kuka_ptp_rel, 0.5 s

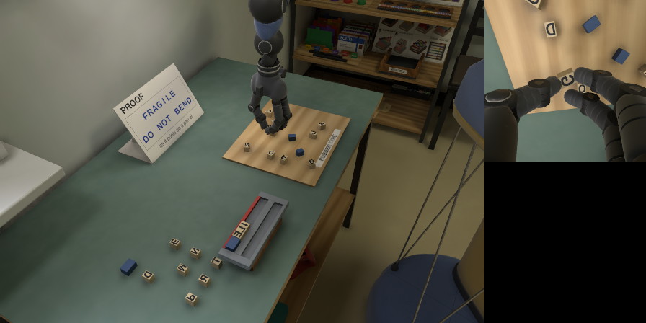R joints 104 58 -116 124 -74 -2 21, 603 -342 95, 0 1 -100, -68 73 1, 9, tips 0 -16 176, 15 20 179, -15 10 175. Torso joints 667. Camera 783 595 797, -7 -75 -66, -99 14 -4

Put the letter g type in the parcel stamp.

PTP_REL {A1 1.20, A2 -8.38, A3 0.82, A4 -0.14, A5 2.67, A6 0.66, A7 -42.46}
GRIP(0.0)
SET_index({index_x 0.0, index_y -1.1, index_z -0.4})
SET_middle({middle_x 0.0, middle_y -1.1, middle_z 0.3})
